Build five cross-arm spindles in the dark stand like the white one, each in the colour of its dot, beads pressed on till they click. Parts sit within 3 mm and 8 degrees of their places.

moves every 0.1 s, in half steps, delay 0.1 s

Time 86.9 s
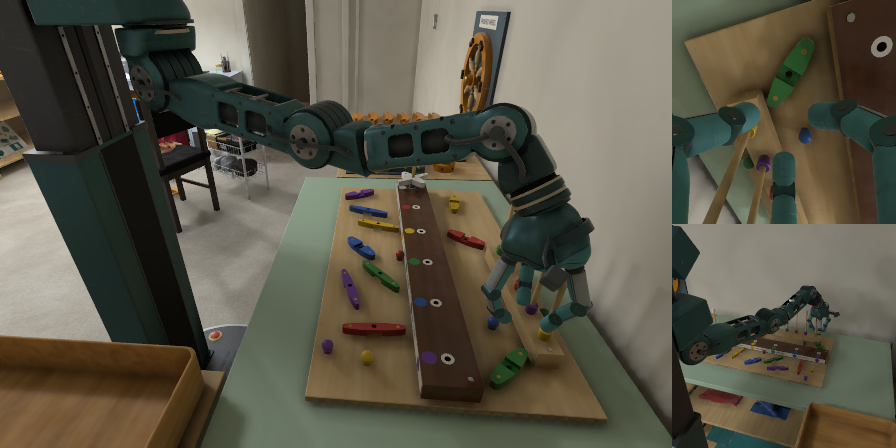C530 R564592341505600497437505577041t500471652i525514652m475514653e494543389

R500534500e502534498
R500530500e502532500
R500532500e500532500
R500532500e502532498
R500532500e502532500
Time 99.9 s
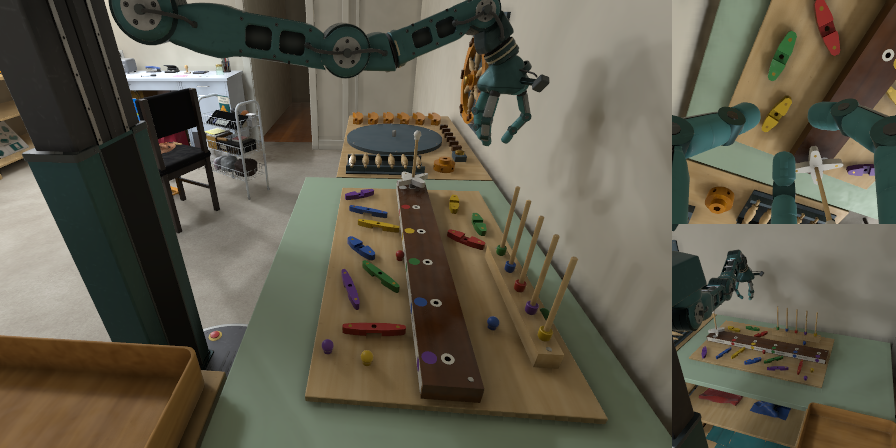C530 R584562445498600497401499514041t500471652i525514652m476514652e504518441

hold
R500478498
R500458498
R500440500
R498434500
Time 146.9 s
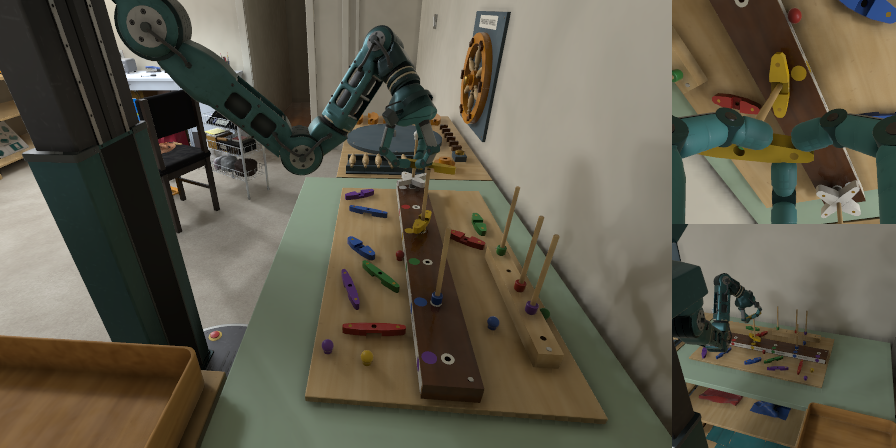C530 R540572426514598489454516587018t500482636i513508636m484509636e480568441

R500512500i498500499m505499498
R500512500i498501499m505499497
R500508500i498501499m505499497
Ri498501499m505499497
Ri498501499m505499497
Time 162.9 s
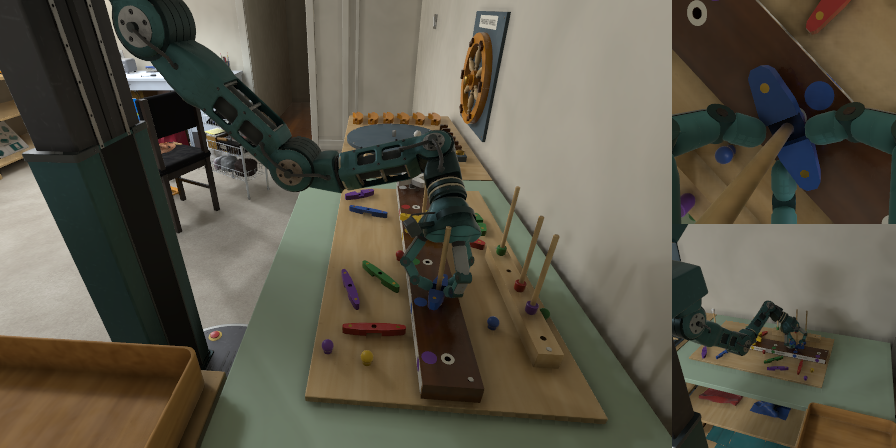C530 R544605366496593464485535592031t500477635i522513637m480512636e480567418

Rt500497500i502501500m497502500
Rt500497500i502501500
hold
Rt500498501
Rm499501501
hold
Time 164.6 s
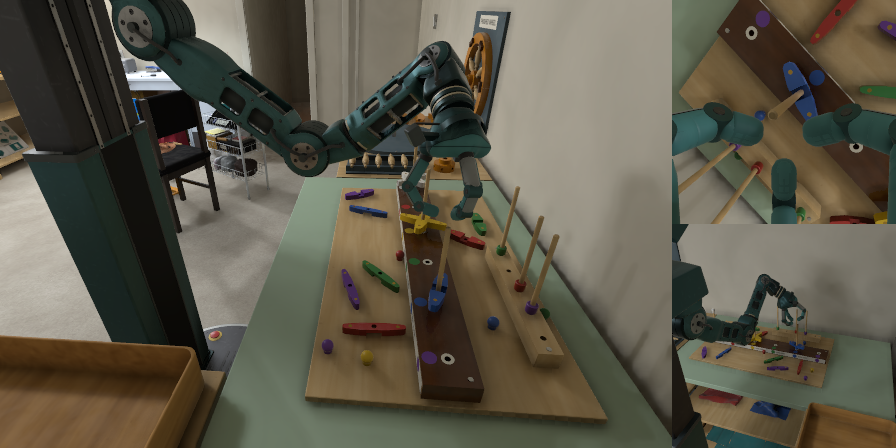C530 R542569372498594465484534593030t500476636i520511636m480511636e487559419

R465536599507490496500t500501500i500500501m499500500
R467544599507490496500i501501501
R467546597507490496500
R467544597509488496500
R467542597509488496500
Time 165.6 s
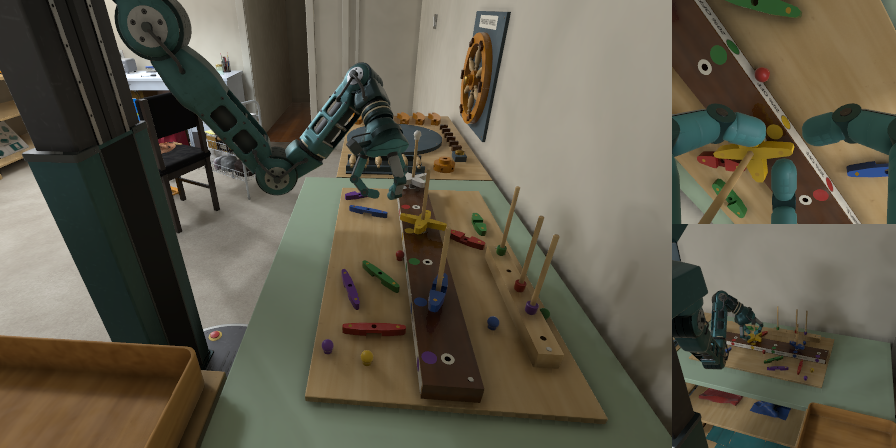C530 R525588422511597479467524591029t500477636i520512636m480512636e464580441

R467544597510480500500
R467542595510480500500
R468540590508478500500
R471538586506480501500
R476532570504482501500
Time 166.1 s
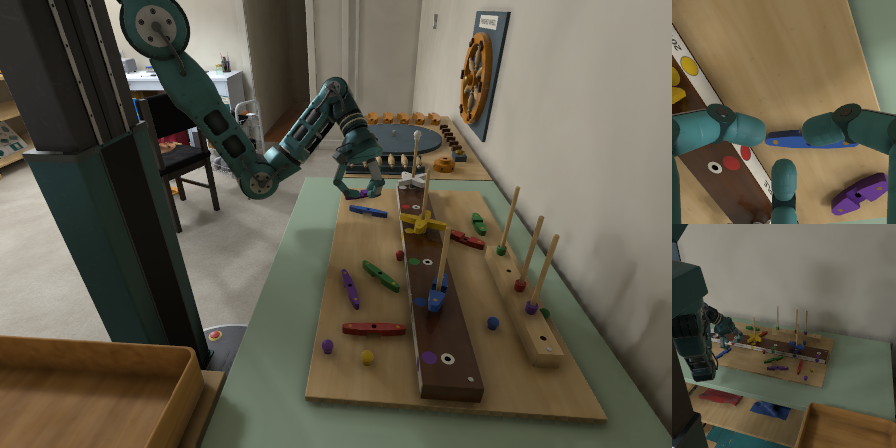C530 R516599448515598489451517585029t500477636i520512636m480512636e451585446

R482524553504486501500
R490514529504492501500
hold
hold
hold
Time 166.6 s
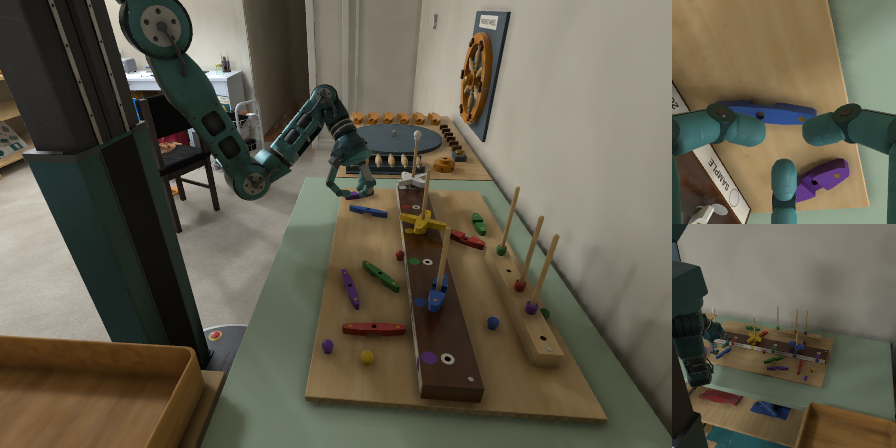C530 R512604459515599493442514580029t500477636i520512636m480512636e447587448

hold
R502522500
R502544500
R500548500
R500536500
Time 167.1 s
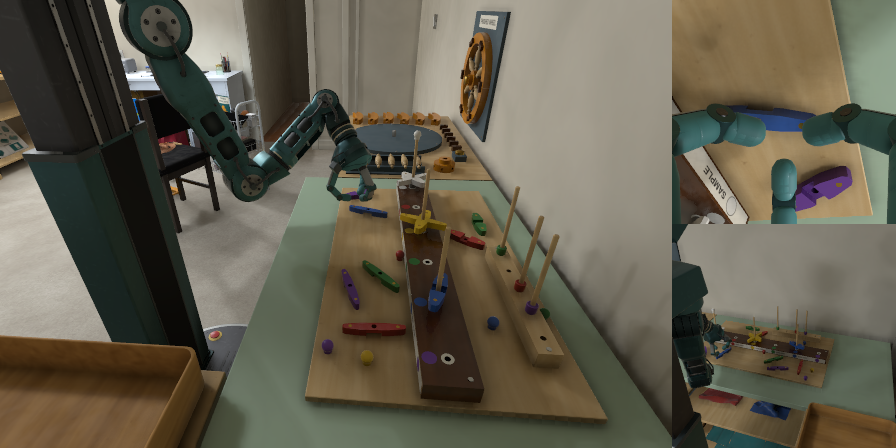C530 R513609459515599494442514581029t500477636i520512636m480512636e445587447

R500526500
R500522500
R500518498
R500512500
R500506500
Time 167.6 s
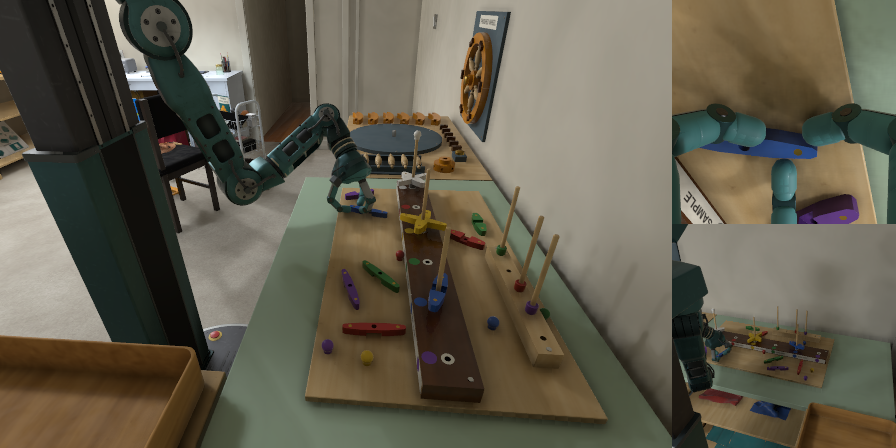C530 R512616459515599494442514581029t500477636i520512636m480512636e442588445

R500502500498498500500
hold
R500498500500500500500t500503500i498499500m502499500
Rt500505500i496498500m504498500
hold
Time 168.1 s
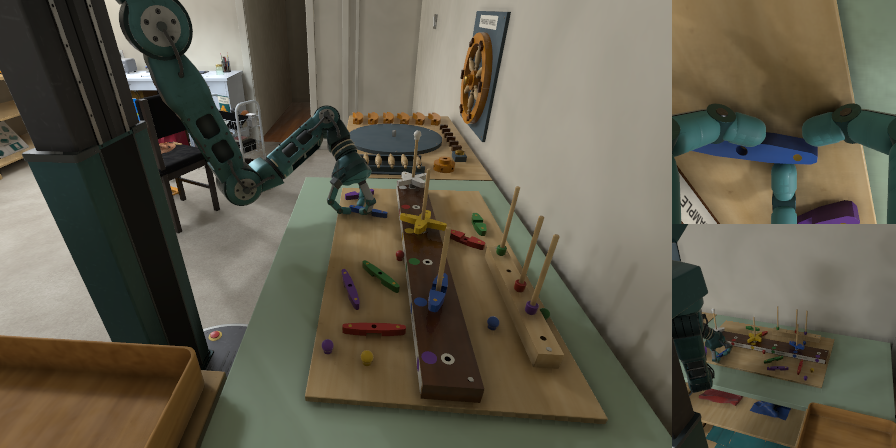C530 R512617459515599493442515580029t500478636i520511636m480512636e442588445

R500500500t500504500i496498500m504498500
Rt500498500i496498500m500500501
Ri496498500m499500500
Rt500499500i499500500m501499500
Rt500503499i498499498m504498498
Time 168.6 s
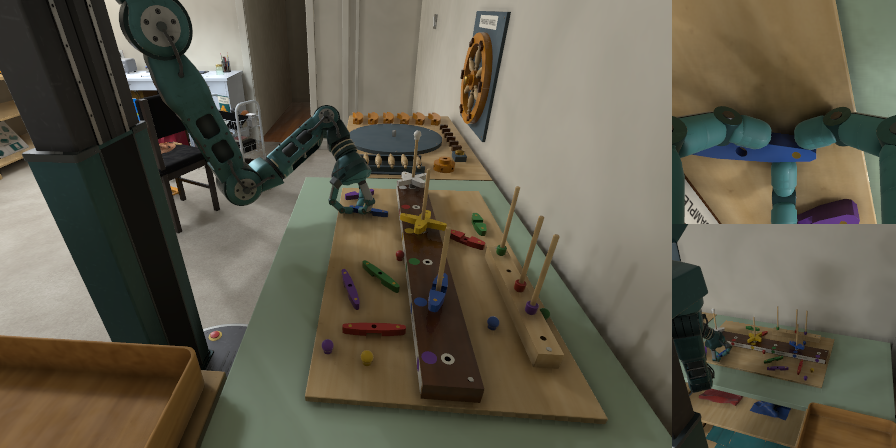C530 R512617459515599493442514580021t500480636i514508637m483510637e442588445

Ri498499498
R500496500t500503499m504498498
R500490500m504498498
R500480500
R500474500
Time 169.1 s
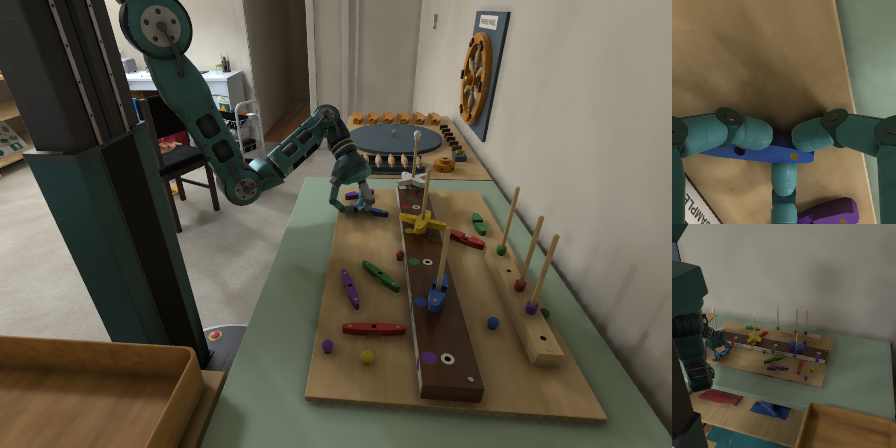C530 R512616459515599493442514580018t500482636i513508636m484509636e442588445

R500470500
R500472500
R500482500
R500492500
hold
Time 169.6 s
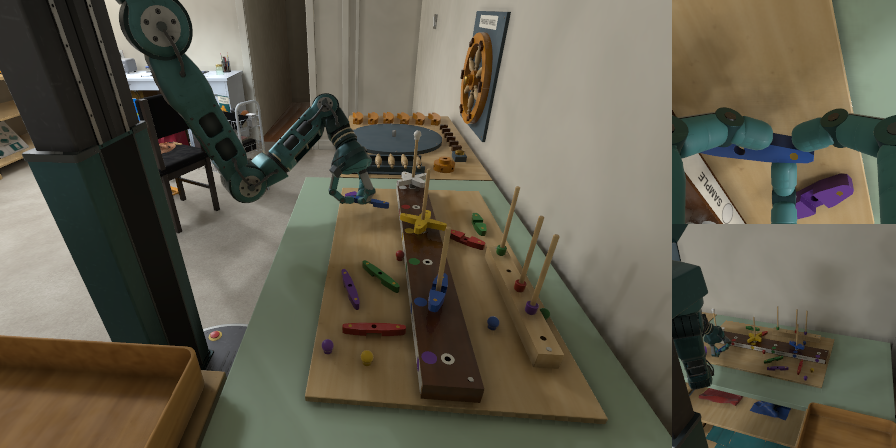C530 R512609459515599493442514580018t500482636i513508636m484509636e445587447

hold
R502474498500498500500
R502446491500496500500
R507426474502498498500
R511422453501498496500
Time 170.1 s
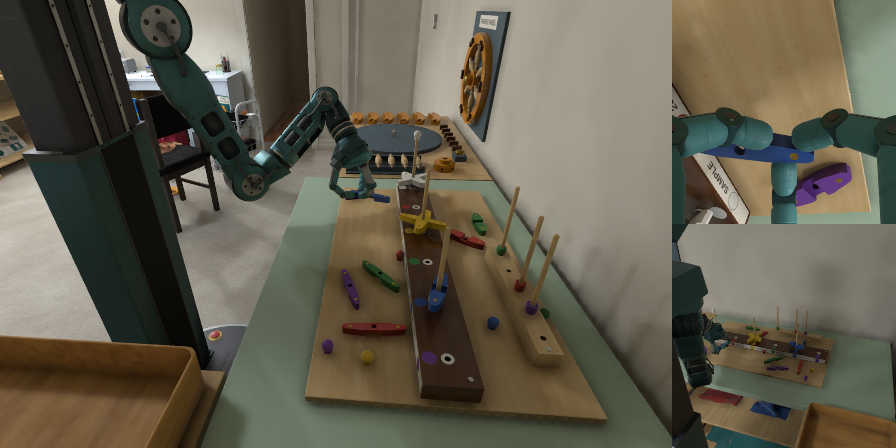C530 R513604459515599494441514579018t500482636i513508636m484509636e447586448

R514430430499502496500
R519444414500504498500
R521460406498506502500
R524470401498506502500
R524474401498504502500
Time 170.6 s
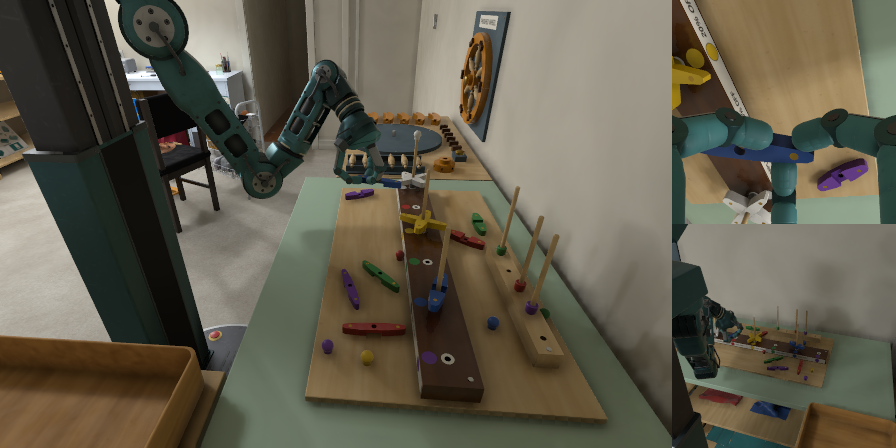C530 R517588440517598494443515581018t500482636i513508636m484509636e456583444

R524474399498504502500t500502499i498500500m505498497
R522474399498502502500
R522474399
R524474399498500500500
R524474399i498500499m505498497
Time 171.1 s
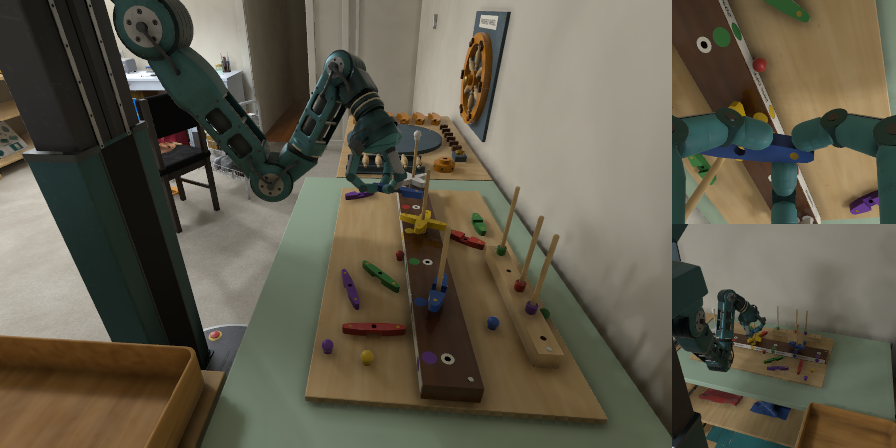C530 R523581414515599493444514582018t500482636i513508636m484509636e466579432

R522474399498498498500i498500499m505498497
R522474401i498500499m505499497
R522474401498498498500i498501499m505499497
R522474401
R523476405498500498500i498501499m505499497
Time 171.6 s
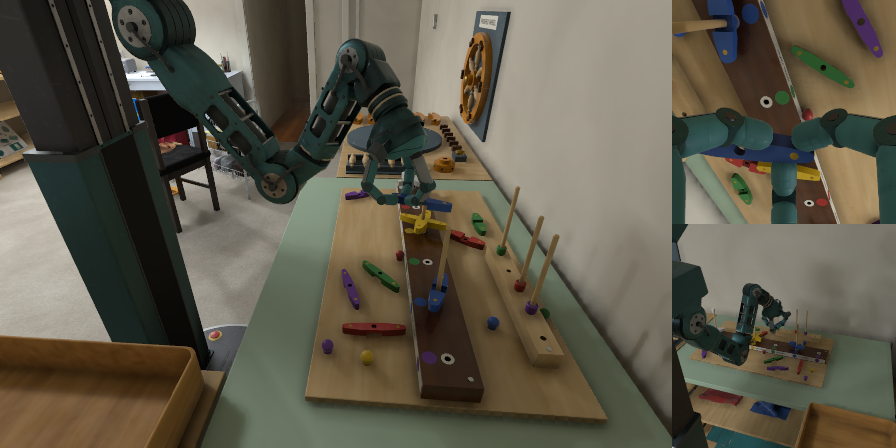C530 R529574388515599492443515581018t500482636i513508636m484509636e473573417

R521478414i498501499m505499497
R514486432498502498500i498501499m505499497
R509494453i498501500m505499498
R505500476i498501500m505499498
Ri498501500m505499498
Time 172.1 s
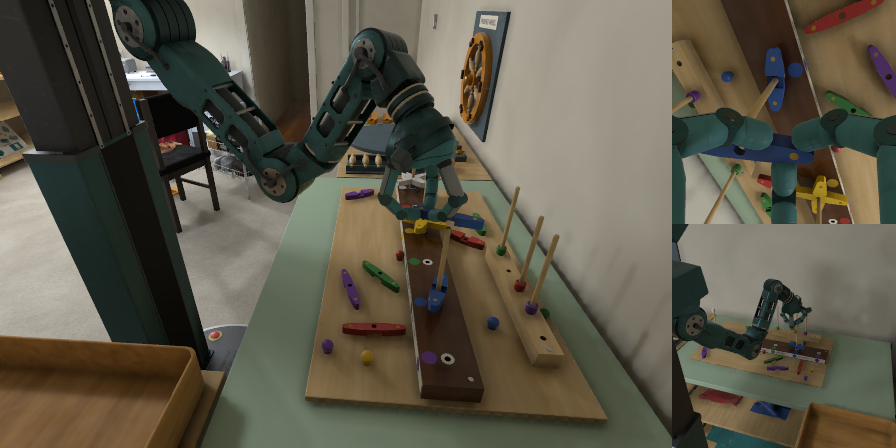C530 R534570368515598491444516581018t500482636i513508636m484509636e476566406

R500500502500500498500i498501499m505499497
Ri498501499m505499497
Ri498501499m505499497
Ri498501499m505499497
R500504500i498501499m505499497
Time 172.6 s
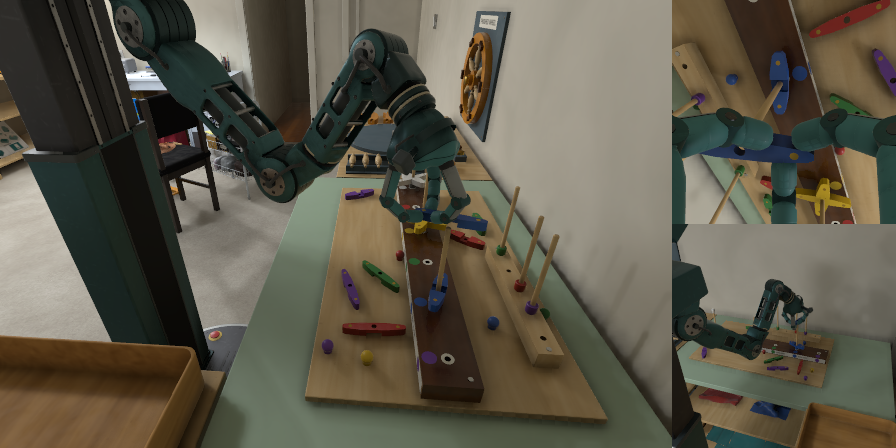C530 R534570367516598491444517581018t500482636i513508636m484510636e476566405

R500510500498500502500i498501499m505499497
R500512500499500504500i498501499m505499497
R500512500i498501499m505499497
R500512500i498501499m505499497
R500512500t500501499i498501499m505499497
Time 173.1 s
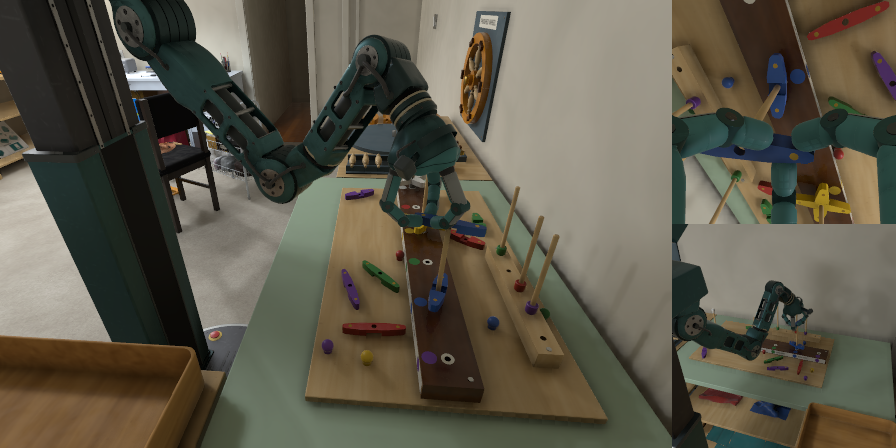C530 R534572367514599490444516581018t500482636i513508636m483510636e476567406

R500512500i498501500m505499498
R500510500i498501500m505499498
Ri498501499m505499497
Ri498501499m506499497
Ri498501499m506499497
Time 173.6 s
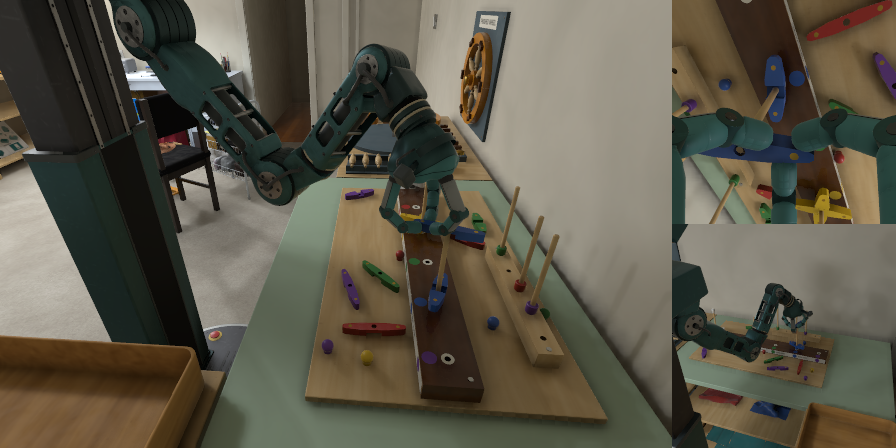C530 R534575367514599490444516581018t500482636i513508636m484510636e475568406

Ri498501499m505499497
R500506500i498501499m505499497
R498524500i498501499m505499497
R498540500500498500500i498501500m505499498
R498548500i498501500m505499498
R500548500i498501500m505499498
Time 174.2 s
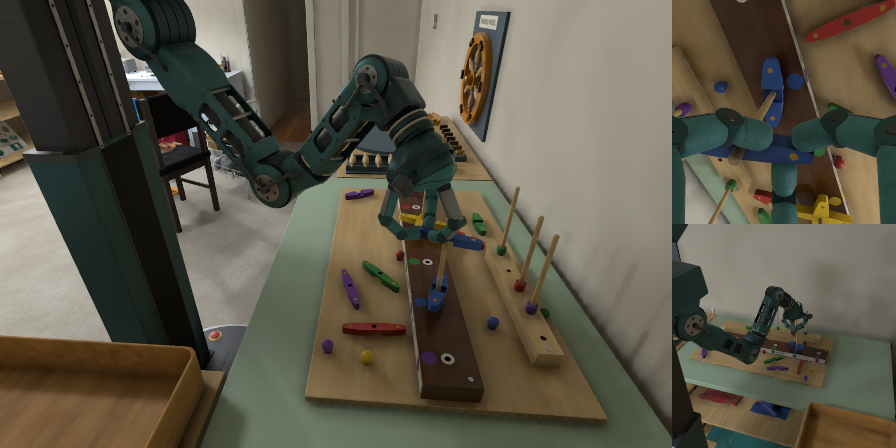C530 R534579367514599490443516581018t500482636i513508635m483510636e472570407

R500550500i498501499m506499497
R500550500i498501499m505499497
R500550500i498501499m505499497
R500546500i498501499m505499497
R500542500i498501499m505499497
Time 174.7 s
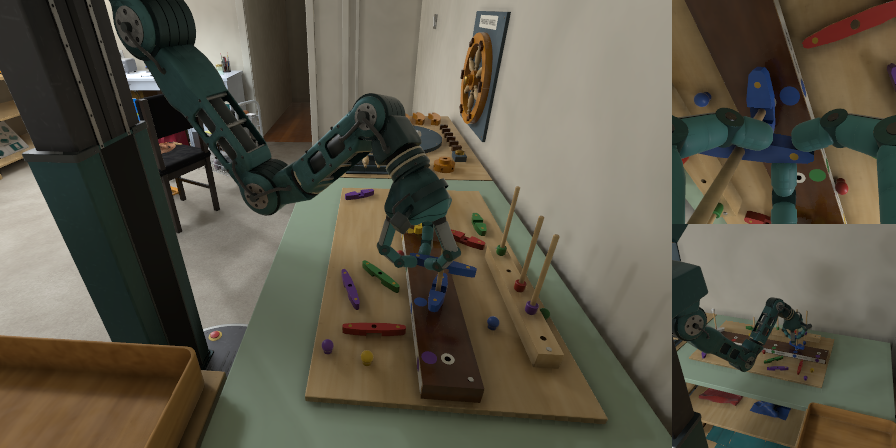C530 R534592367514599490443516581018t500482636i513508636m484510636e467576410

R500532500i498501499m505499497
R500524500i498501500m505499498
R500514500i498501500m505499498
R500506500i498501500m505499498
Ri498501499m506499497
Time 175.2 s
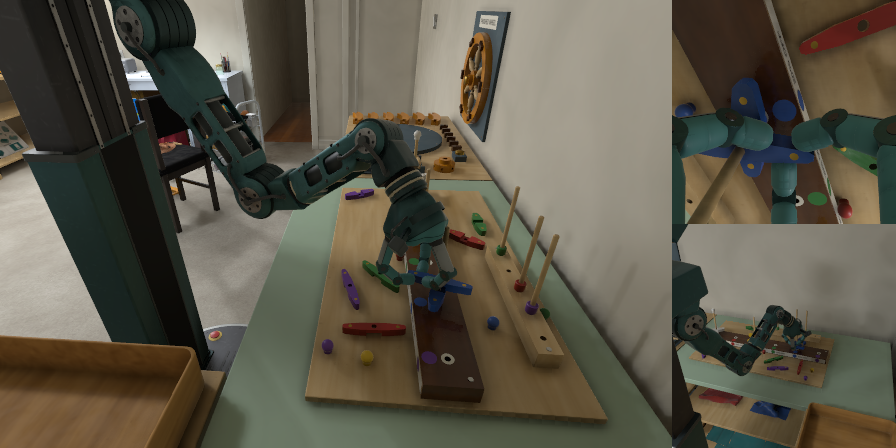C530 R534600367514599490443516581018t500482636i513508636m483510636e463578411

Ri498501499m505499497
Ri498501499m505499497
R500502500500502500500i498501499m505499497
R500506500500504500500i498501499m505499498
R500508502500506500500i498501499m505499498
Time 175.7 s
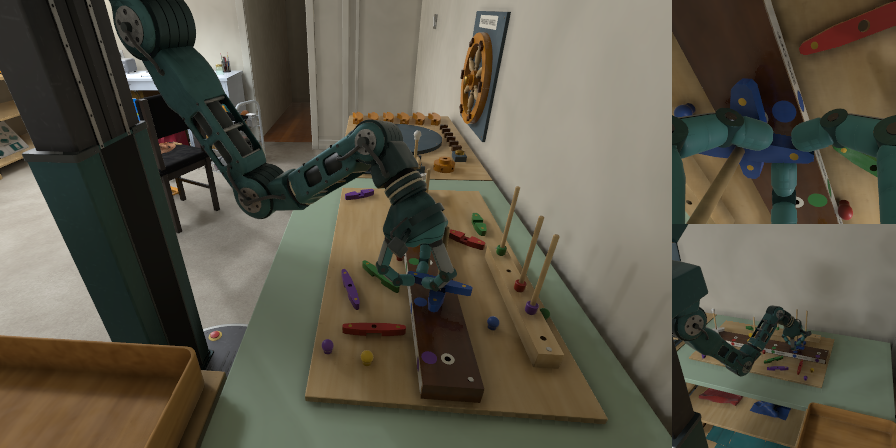C530 R534600367514599490443516581018t500482636i513508636m483510636e463578412

R500510502i498501499m505499498
R500510500i498501499m505499497
R500508500i498501499m505499497
R500506500i498501499m505499497
Ri498501500m505499498
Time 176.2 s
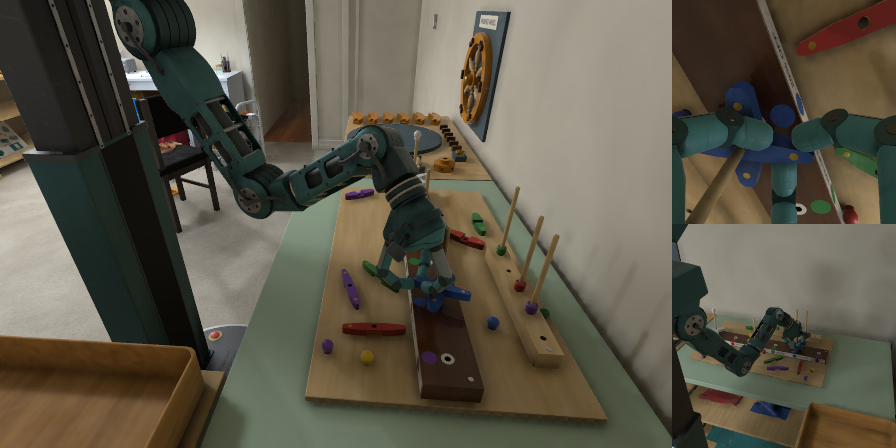C530 R534603367514599490446516582018t500482636i513508635m484510636e463578412

R500504500i499500500m503499499
Rt500501500m501500500
Rt500499500i501500500m499500500
Rt500498500i502501500m498501500
Rt500497500i503502500
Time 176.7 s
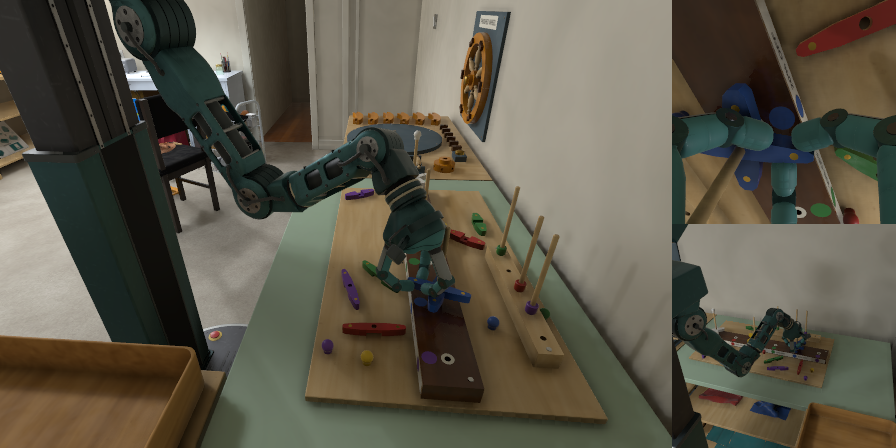C530 R534603367514599490446516582018t500482636i513508636m483510637e463579412

Rt500496500i503502500m498501500
Ri504502500m498501500
hold
hold
Ri502501500
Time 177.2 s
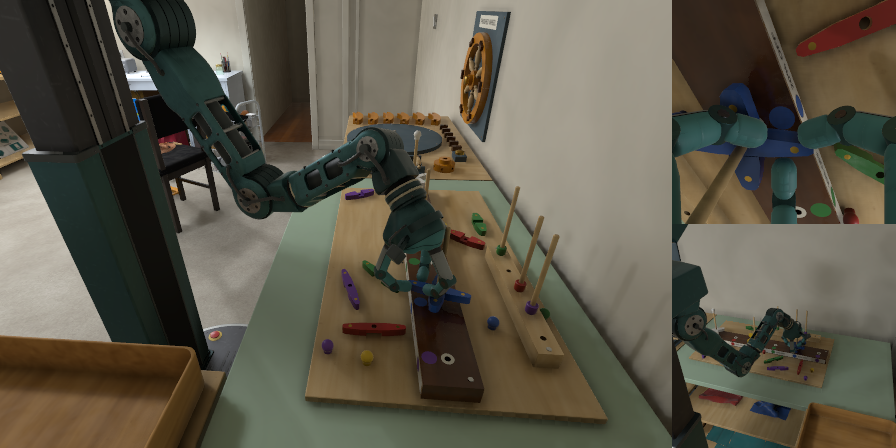C530 R534603367514599490446516582027t500478635i518510636m480511637e463579412

R500494500
R500484500
R500480500t500499501
R498486500
Ri501500501
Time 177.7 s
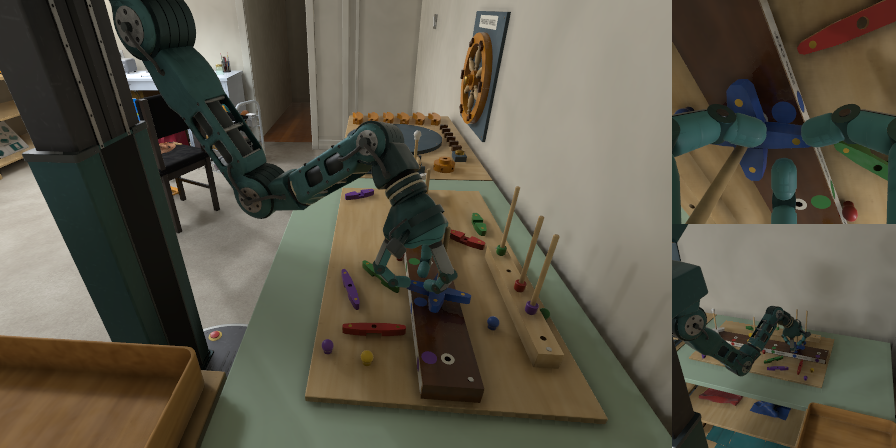C530 R534601367514599490446516582029t500477636i519511636m480511637e463578412

hold
hold
R502472500t500505500i496498500m504498500
R502442500t500502499i498499499m502499499
R502414500t500503499i496498498m504498498
R500404502t500499500i499500500m501500500
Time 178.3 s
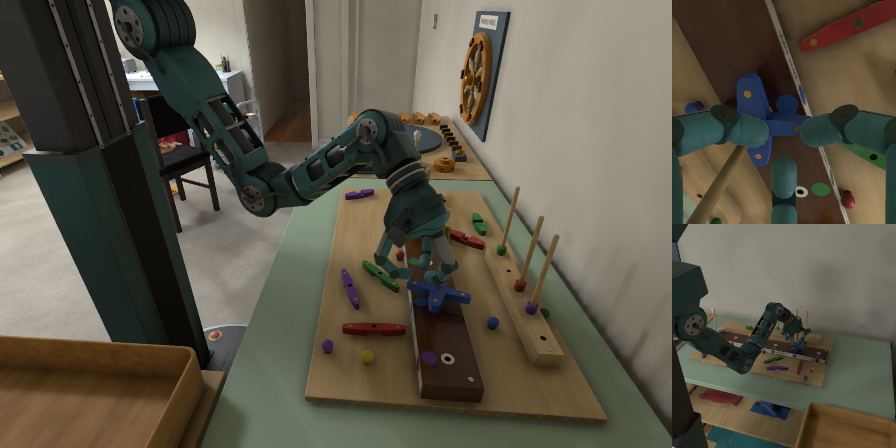C530 R534594367514598490446516582024t500480636i518510636m482510636e466576411

R503396504t500501500i498499499m502499499
R510400508502498502500t500501501i499500501m501500501
R540430526503492504500t500501500i499499500m501499500
R571464547505486505500t500502499i497498499m503498499
R588488559506484507500t500501500i499500500m501500500
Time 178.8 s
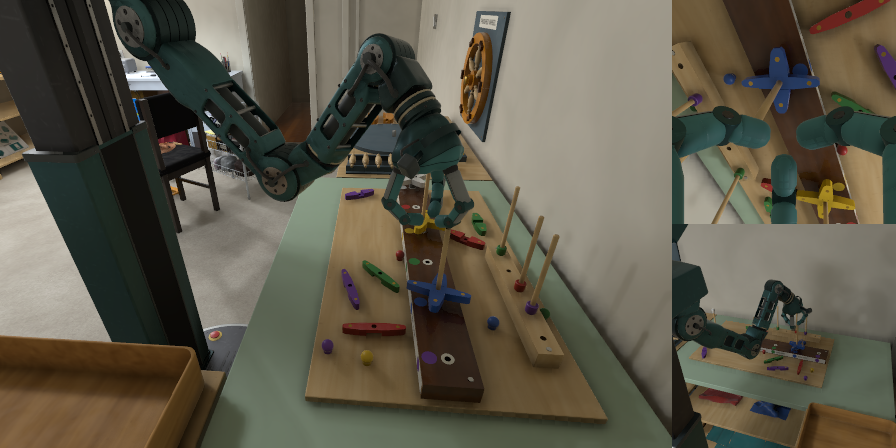C530 R537571369514599491444515581021t500481636i516509636m484509636e478565407

R591494563504484509500t500503499i497498499m503498499
R591496563504484509500t500500501i501501501m499501501
R590496561506486507500
R590496561506486507500
R590496559504488507500
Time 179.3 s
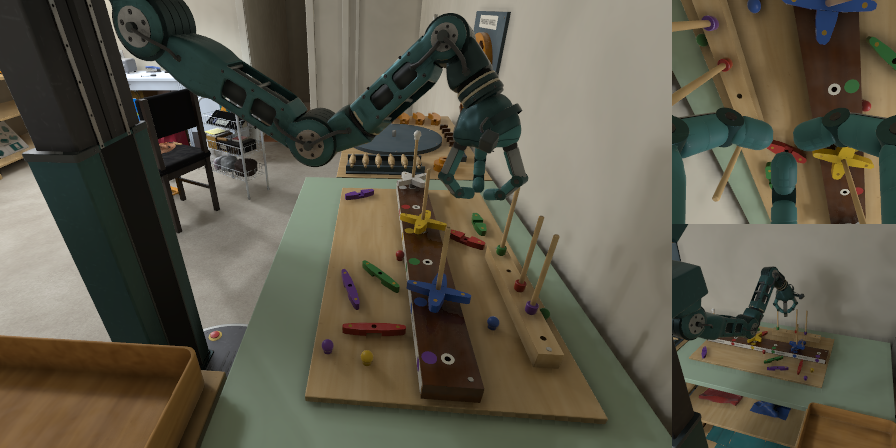C530 R560569385506600497432506573018t500482636i515509636m485509636e492550413

R583496554501490506500
R576498550501490504500
R557504537502492502500
R537514523502496500500
R519516510
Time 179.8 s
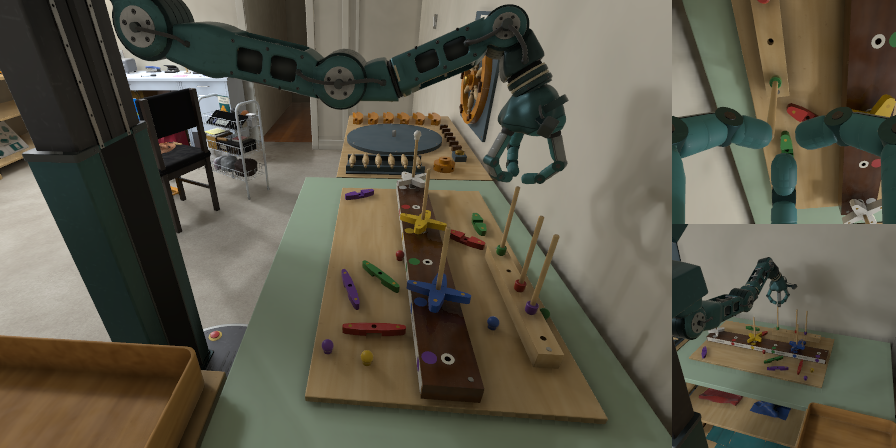C530 R580568399499600500425500566020t500482637i516509636m484509636e503526420

hold
R502502500
hold
hold
hold
